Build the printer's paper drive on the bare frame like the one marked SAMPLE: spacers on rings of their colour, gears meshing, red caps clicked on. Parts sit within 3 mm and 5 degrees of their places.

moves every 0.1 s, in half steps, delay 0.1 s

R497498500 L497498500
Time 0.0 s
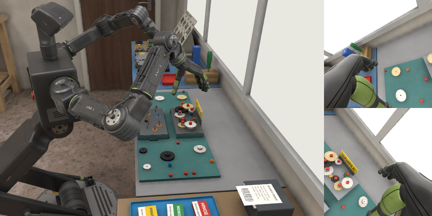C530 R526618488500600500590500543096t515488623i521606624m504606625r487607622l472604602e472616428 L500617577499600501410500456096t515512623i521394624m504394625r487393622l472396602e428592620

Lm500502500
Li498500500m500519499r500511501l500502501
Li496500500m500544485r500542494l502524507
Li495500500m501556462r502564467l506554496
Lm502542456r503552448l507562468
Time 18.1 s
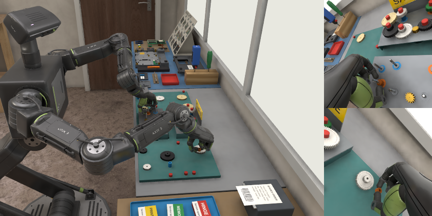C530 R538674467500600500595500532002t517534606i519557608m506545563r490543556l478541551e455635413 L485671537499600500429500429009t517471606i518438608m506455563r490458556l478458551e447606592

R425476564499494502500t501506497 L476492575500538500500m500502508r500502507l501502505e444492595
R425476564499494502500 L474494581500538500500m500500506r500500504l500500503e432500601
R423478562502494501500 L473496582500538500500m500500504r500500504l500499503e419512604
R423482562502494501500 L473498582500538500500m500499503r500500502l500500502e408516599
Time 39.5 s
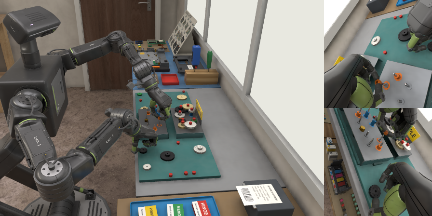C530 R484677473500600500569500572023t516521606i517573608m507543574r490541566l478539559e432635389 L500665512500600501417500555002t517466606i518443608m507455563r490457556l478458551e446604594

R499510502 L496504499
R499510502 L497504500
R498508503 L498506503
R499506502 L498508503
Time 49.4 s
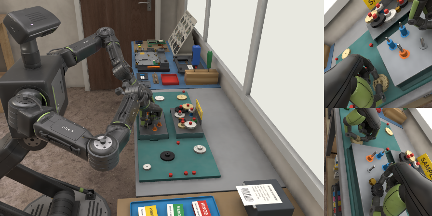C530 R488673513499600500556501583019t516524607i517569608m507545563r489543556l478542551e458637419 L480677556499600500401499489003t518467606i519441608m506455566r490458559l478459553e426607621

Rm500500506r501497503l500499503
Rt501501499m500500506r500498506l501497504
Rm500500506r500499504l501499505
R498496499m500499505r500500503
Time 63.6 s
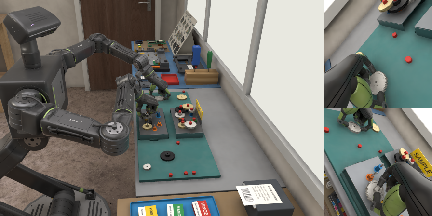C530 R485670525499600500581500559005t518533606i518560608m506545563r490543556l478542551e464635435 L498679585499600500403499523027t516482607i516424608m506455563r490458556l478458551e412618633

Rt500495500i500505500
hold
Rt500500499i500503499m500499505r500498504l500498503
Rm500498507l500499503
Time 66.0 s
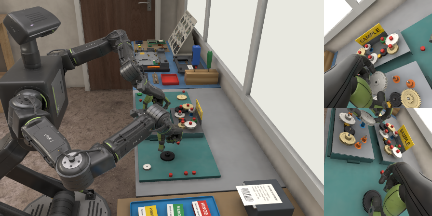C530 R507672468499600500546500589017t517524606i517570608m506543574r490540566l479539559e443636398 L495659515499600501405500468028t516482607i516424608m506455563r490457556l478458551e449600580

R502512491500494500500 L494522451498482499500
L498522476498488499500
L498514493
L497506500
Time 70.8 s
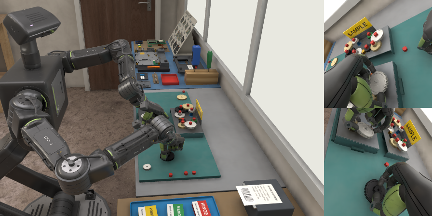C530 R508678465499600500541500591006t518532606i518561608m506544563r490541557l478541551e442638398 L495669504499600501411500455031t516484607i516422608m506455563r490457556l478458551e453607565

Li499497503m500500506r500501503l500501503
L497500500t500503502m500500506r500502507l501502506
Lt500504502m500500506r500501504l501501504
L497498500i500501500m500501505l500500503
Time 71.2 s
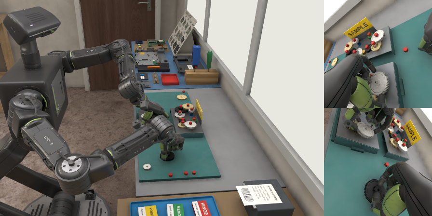C530 R508678465499600500541500591006t518532606i518561608m506545563r490542556l478542551e442638398 L495669504499600501411500455035t515486610i515418613m506455569r490459561l479460556e453607565

L496492499m500501504r500500502l500500502
L497482500t500503502l500500502
L499472504501502498500t500501501r500500502
L506460525501508498500t500499500r500500502
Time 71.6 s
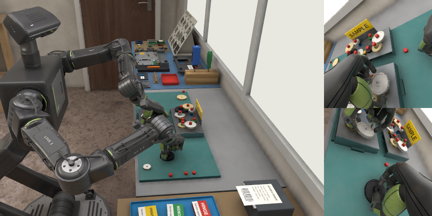C530 R508678465499600500541500591006t518532606i518561608m506545563r490542556l478542551e442638398 L495667504499600501411500455037t515490612i515419613m506456574r490459564l478461559e453606565

R499496502 L515458546500514500500i500499501e489474554
R498484503498496499500 L526468572497518500500e486482579
R496472509498490499500 L533482590498520499500r500501501e483496590
R489460532500484500500 L536494599500520500500e478504593
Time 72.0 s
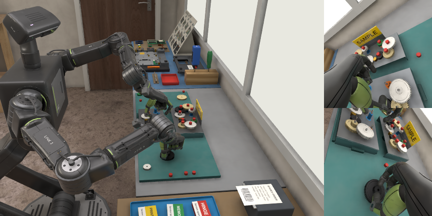C530 R508676465500600499539501592006t518532606i518561608m506545563r490542556l478542551e443638398 L499660515499600500406500465036t515489612i515418613m506456574r490459565l478461559e451601576

R481452556500478500500 L536498599500520500500
R475452576500476500500 L536502599500520500500
R472458591500476500500 L536506599500522500500
R470462597500476500500 L537508598500520500500
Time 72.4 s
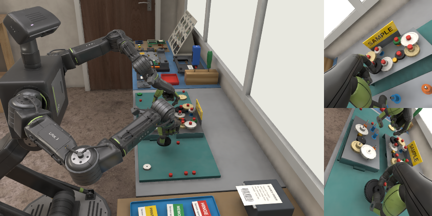C530 R504667478499600500524500597006t518532606i518561608m506545563r490542556l478542551e448635403 L507660536499600501402499480036t515488612i515418614m506456574r490460566l478461559e445603596

R468466599500476500500 L537508598498520499500e466516562
R468472599500476500500e540486563 L537510598498520499500
R467476600500476500500e540484570 L535512596498520499500
R467480600500476500500e536490575 L535516596500520500500
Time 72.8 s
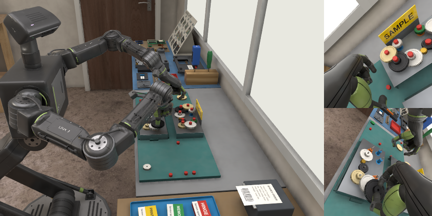C530 R498661500499600499506501600006t518532606i518561608m506545563r490542556l478542551e457633416 L515663557499600500400499495036t515488612i515418614m506456574r490460566l478461559e438608610

R467484600502478501500e532490577 L535518596501520498500
R468486599503478500500 L536520595501520498500
R468492599501476498500 L534524591501520498500
R471500586500476500500 L528526579500520497500
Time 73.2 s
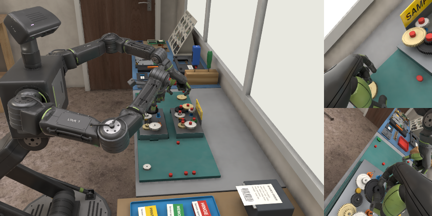C530 R491658522499600500489500599006t518532606i518560608m506545563r490542556l478542551e464631433 L523668578499600500401499511036t515488612i515418614m506456574r490460566l478461559e433613617

R477508568500478500500t499504498i501494498r500501499 L522526561498520499500
R484512541501484498500 L512522537500514500500
R491514518503490500500 L506518515501508498500
R498508503 L500508503
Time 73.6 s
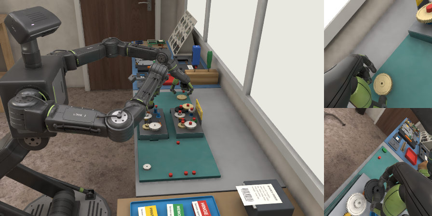C530 R487660535500600499475501597006t517532607i518560608m506545563r490543556l478542551e467631447 L527674590499600499403499522036t515488612i515418614m506456574r490460566l478461559e432620619

hold
R498498499
hold
hold
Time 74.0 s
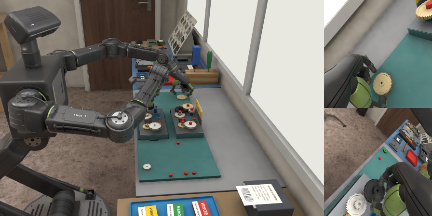C530 R487661535499600500473500596006t517532607i518560609m506545563r490543556l478542551e467632448 L527674591499600500403500523036t515488612i515418614m506456574r490460566l478461559e432621619

hold
R498498496 L499496494
R498498493 L498496493502502501500
hold
L498496496500500500500
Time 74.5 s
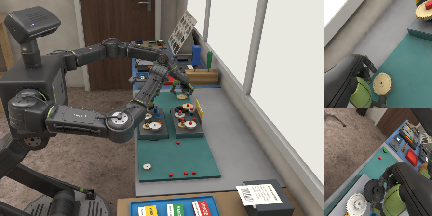C530 R487661535499600500474500596006t517532607i518560609m506545563r490543556l478542551e467632447 L527674590499600500403499524036t515488612i515418614m506456574r490460566l478461559e432621618

hold
R498498499498498499500
L498500499
R500498497500500500500 L500502497
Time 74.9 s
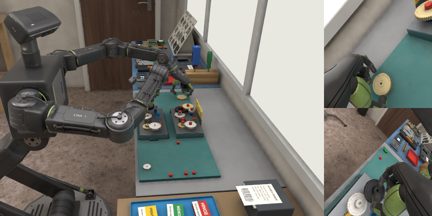C530 R487661535500600500473500596006t517532607i518560609m506545563r490543556l478542551e467632448 L527674590499600500403499524036t515488612i515418614m506456574r490460566l478461559e432621618

L500506497
R500500497 L498510496
R498504499 L497510498
R498508499 L498508499
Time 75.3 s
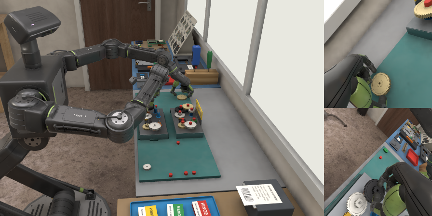C530 R487662535499600500473500596006t517532607i518560609m506545563r490543556l478542551e467632448 L527676590499600500403499524036t515488612i515418614m506456574r490460566l478461559e432622618

R497508498 L498506499t500499500i500501500
R497508498 L498504499t500496499i500504499m500500499r500499499l500500499
L498504499t500498498i500501499m500500501r500499500l501500500
L498504499t500497500i500503500m500500499r500500499
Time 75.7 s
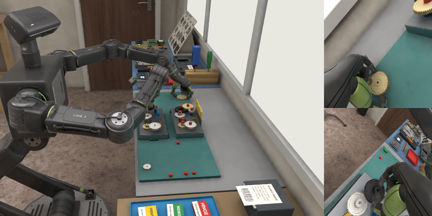C530 R487662535500600500473500596006t517532606i518561609m506545563r490543556l478542551e466633448 L527678590499600500403499524033t515486612i515420613m506456574r490460565l478461559e432623618

Lt501496499i501504499m500500497r500500497l500500497
L497502498l500500497
Li501504499m500500497r500500497
L497502498t500497499m500500497r500500497l501499498
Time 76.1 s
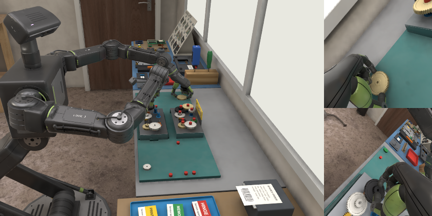C530 R487662535500600500473500596006t517532606i518561609m506545563r490543556l478542551e467633448 L527678590499600500403499524030t515484611i516421612m506456571r490460563l479461556e432623618

Rt501503499i501493496 Lm500500497l501499498
L497502498i500504499m500500497r500500497l501499498
Lm500500497r500500497l500500498
Lm500500497l500500498
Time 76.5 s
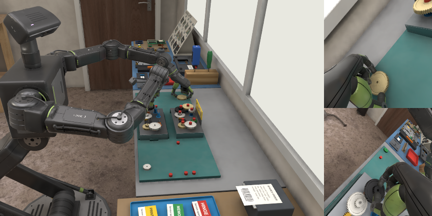C530 R487662535500600500473500596006t517532606i518561608m506545563r490543556l478542551e467633448 L527679590500600500403500524030t515484610i515421611m506456567r491460560l479460554e432623618

Lm500500497r499499498l500500498
Lm500500497l500499498
Lm500499498r500499499
Lr500499499
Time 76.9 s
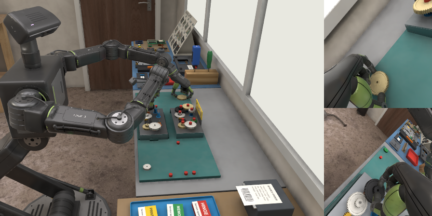C530 R487662535500600500473500596006t517532606i518561608m506545563r490543556l478542551e467633448 L527679590499600500403500524030t515484610i515421611m506456564r490459557l479459552e432623618

R498502499 Lm500499499
R498496499 Lr500499499
R497494498492500497500 Lr500499499
R496494499485500494500
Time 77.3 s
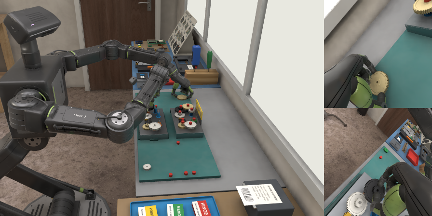C530 R487662535500600499473501596006t518531607i518560608m506545563r490543556l478542551e467632448 L528679590499600500403500524030t515484610i515422611m506455563r490458556l479459551e432623618

R494496501482500491500
R497496500482500491500
hold
R498496499497500498500
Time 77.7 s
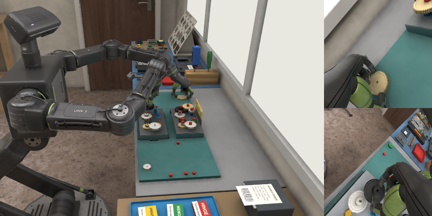C530 R487661535505599486473515595006t518531607i518560608m506545563r490543556l478542551e467628452 L528679590499600500403500524030t515484610i515421611m506455562r490458556l479459551e432623618

hold
R497498498
hold
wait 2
R500500497
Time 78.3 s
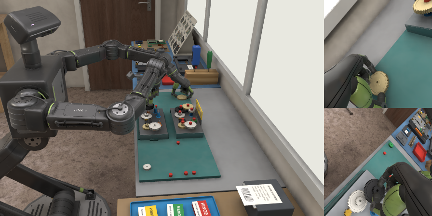C530 R487661535506599486473515595006t518531607i518560608m506545563r490543556l478542551e467627452 L528679590499600500403499524030t515484610i515421611m506455562r490458556l479459551e432623618

R500502497
R498504499
R498506499 Lt500497499
R498506499
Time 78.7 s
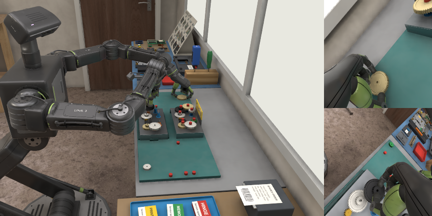C530 R487662535506599486473515595006t518531607i518560608m506545563r490543556l478542551e467628452 L527679590499600500403499524030t515484610i515421611m506455562r490458556l479459551e432623618

hold
hold
hold
R498504499
R498514499
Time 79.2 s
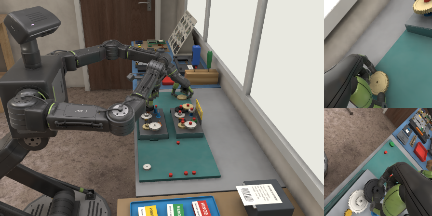C530 R487663535506599486473515595006t518531607i518560608m506545563r490543556l478542551e467628452 L527679590499600500403499524030t515483610i515421611m506455562r490458556l479459551e432623618

R498518499e500502497
R498516499e500504500
R500512497e500504500
R500508497t500503498i501495498e500506503
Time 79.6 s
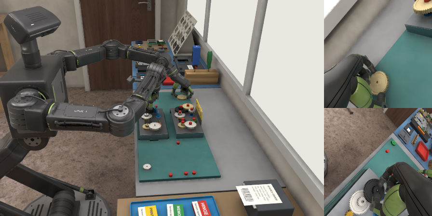C530 R487666535506599486473515595006t518531607i518560608m506545563r490543556l478542551e467629452 L527679590499600500403499524030t515483610i515421611m506455562r490458556l479459551e432623618

Rt500501499i500498499
Rt500499500i500501500
Rt500496500i500503500
Rt499494500i499505500
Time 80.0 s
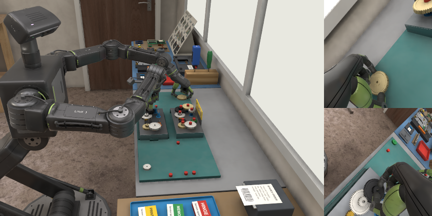C530 R487668535506599486473515595007t518531607i518561608m506545563r490543556l478542551e467630452 L527679590499600500403500524030t515483610i515421611m506455562r490458556l479459551e432623618

hold
Rt499499500i499504500m500499505r500499502l500499501
Rt500501500i500502500m500498507r500498506l501497503
Rm500498508r500499504l501498506
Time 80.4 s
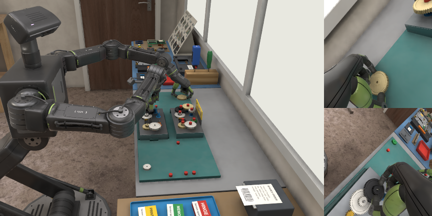C530 R487668535506599486473515595014t517526607i517566608m506545564r490542556l478542551e467630452 L527679590499600500403499524030t515483610i515421611m506455562r490458556l479459551e432623618

Rm500500506r500499507l501499504
R497496498m500500504l500500502
R497486498r500499505l500500502 L494490495
R499474494500502500500r500500502 L490480487502504501500
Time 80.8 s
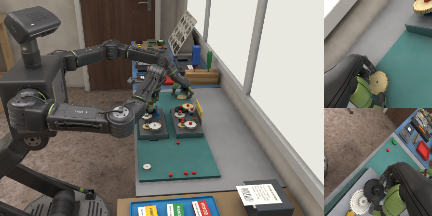C530 R487668535506599486473515595013t518527607i517567608m506543573r490540563l479540556e467630452 L527679590499600500403499524030t515483610i515421611m506455562r490458556l479459551e432623618

R500464477500514500500m500500501 L480468467500506500500
R498460453503526500500t499494500i499506500l500500502 L464464445500506500500e492474507
R498472426504534498500 L451462428500506500500
R500488407504536498500 L446464419500506500500
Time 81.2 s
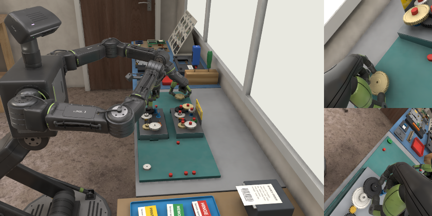C530 R487661530504599486483515597015t517526607i517568608m506543574r490540566l478540558e467627446 L523674584499600500404499527030t515484610i515422611m506455562r490458556l479459551e431619620

R502500401506538499500 L444466418500508500500
R502508401506538499500l501499501e464506395 L444468418500508500500
R500510403504538498500r500500501 L444470418500506500500
R500512403503538500500 L442472417499506502500
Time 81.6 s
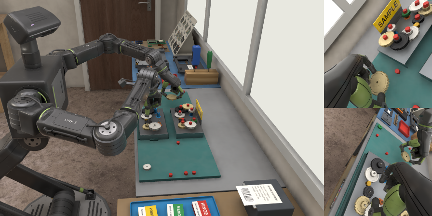C530 R488661510502599489511511599022t517521607i516573608m506543574r490540566l478539559e461628424 L512667566500600500405500532030t515484610i515422611m506455562r490458556l479459551e429615621

R500514403503538500500 L442472417499508502500e513478482
R500516403503538500500 L444476418500508500500e516476479
R500516403504538498500 L450484427502508501500e517480478
R499518404506538499500 L459492442e517486478
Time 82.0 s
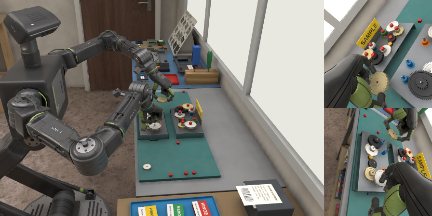C530 R488663492500600491535508593022t517521607i516573608m506543574r490540566l479539560e450630404 L502662550500600500407500536030t515484610i515422611m506455562r490458556l479459551e431610618

R501520406503538500500 L473500462499504502500
R501522406503538500500 L484504478
R500524407504538498500 L493504492
R500526410504538498500 L496500499500502500500
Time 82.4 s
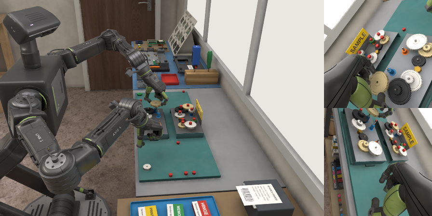C530 R489669468499600495563505577022t517521607i516573608m506543574r490540566l479539560e434631389 L494661539499600501408499539030t515484610i515422611m506455562r490458556l479459551e434608615

R500526423503538500500
R498524439503536500500
R500518460504534498500
R498514479504530498500
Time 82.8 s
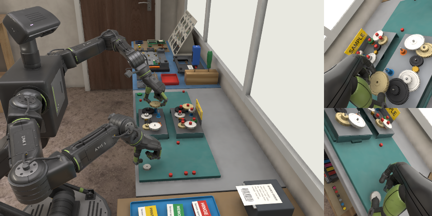C530 R489674451498600498582502557022t517521607i516573608m506543574r490540566l479539560e420630381 L494661538499600501408499540030t515484610i515422611m506455562r490458556l479459551e434609615

R498506493501518498500
hold
R499498502
hold
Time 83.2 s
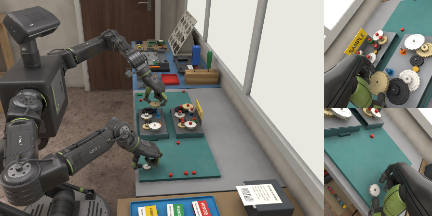C530 R489677448499600500590501544022t517521607i516573608m506543574r490540566l479539560e417630380 L494661538499600501408499540030t515484610i515422611m506455562r490458556l479459551e434609615

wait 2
R498498503 L498498503
R498498506 L499500504
hold
R498496503
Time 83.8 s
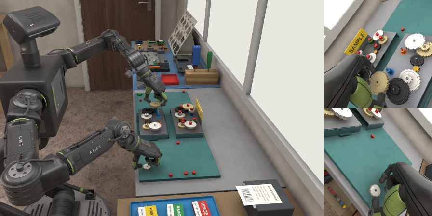C530 R489677449499600500590501544022t517521607i516573608m506543574r490540566l479539560e418630380 L494662539499600501408499540030t515484610i515422611m506455562r490458556l479459551e434609615

R498496503500502500500
hold
R497498500
R498502499
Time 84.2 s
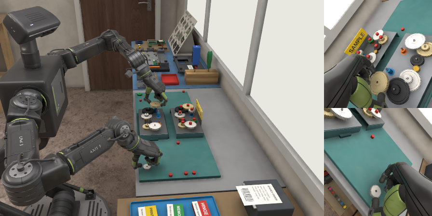C530 R489677449499600500590501544022t517521607i516573608m506543574r490540566l479539560e418630380 L494662539499600501408499540030t515484610i515422611m506455562r490458556l479459551e434609615

R499508502 L496502502
R499510502 L496504502
R499510502 L499506502
R497508500 L499508502
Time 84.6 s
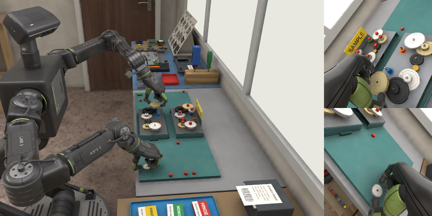C530 R489679449499600500590501544022t517521607i516573608m506543574r490540566l479539560e418631380 L494662539499600501408499540030t515484610i515422611m506455562r490458556l479459551e434609615

R497504500 L499508502
R499500502
hold
hold
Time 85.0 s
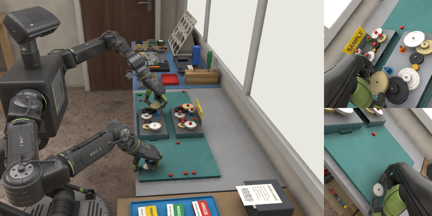C530 R489680449499600500590501544022t517521607i516573608m506543574r490540566l479539560e418631380 L494664539499600501408499540030t515484610i515422611m506455562r490458556l479459551e434610615

Rt501505500i501495500
hold
Ri501495500
Ri500495500
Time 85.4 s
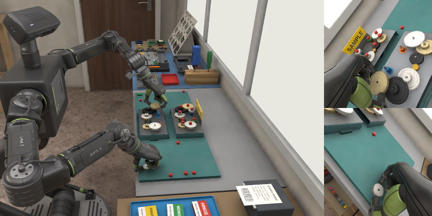C530 R489680449499600500590501544016t517525607i517568608m506543574r490540566l479539560e418631380 L494664539499600501408499540030t515484610i515422611m506455562r490458556l479459551e434610615

Rt500501500i501495500
Rt500502500i501495500
Rt499499499i500498499r500500499l500500499
Rt500502498i500497498m500500497r500500497l500500498
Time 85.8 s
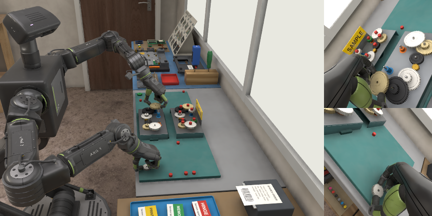C530 R489680449499600500590501544013t517526607i518565609m506543574r490540566l479539560e418631380 L494664539499600501408499540030t515484610i515422611m506455562r490458556l479459551e434610615

Rl501500497
Rt501505498i501496498m500500497r500500497
Rt500504499m500500497r500500497l501501497
Ri501495498m500500497r500500497
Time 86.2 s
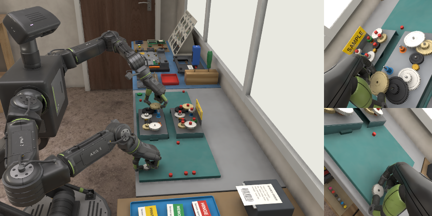C530 R489680449499600500590501544012t518527606i518565608m506543571r490540563l479539557e418631380 L494664539499600501408499540030t515484610i515422611m506455562r490458556l479459551e434610615

Rm500500497r500500497l500500498
Rm500500497r500500497l500500498 L497500500
Rm500500497l500500498 L497508500
R499494502m500500497r500501497l500501498 L497514500
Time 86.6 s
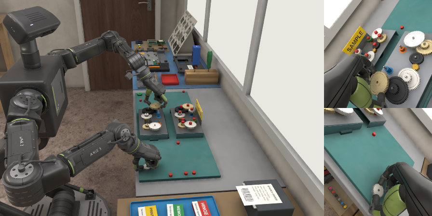C530 R489680449499600500590501544012t518528606i518565608m506543567r490540560l479539554e418631380 L494664539499600501408499540030t515484610i515422611m506455562r490458556l479459551e434610615

R498484503 L498510503
R500474517m500501498l500501499 L499502502t501498500i500502499
R502468544 L499496502t500499500i500501500
R507466568r499501499l500501499e562502531 L499494502t499501502i500498503
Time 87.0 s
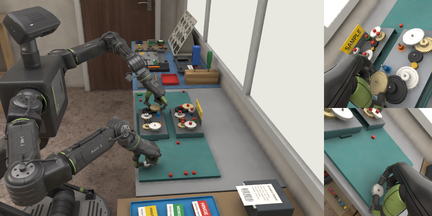C530 R489676451499600500590501543012t518528607i518565608m506544564r490541557l478541552e419631381 L494666539499600501408499540030t515484610i515422611m506455562r490458556l479459551e434611615

R509468584 L499494502t499502503i500498504
R510470593 L498490503t499501503
R508472596i501494498m500501499r500502499 L495478504500498500500t500501502
R509474594 L491472516500496500500t501502501i500499500m500501504r500502502l500501502
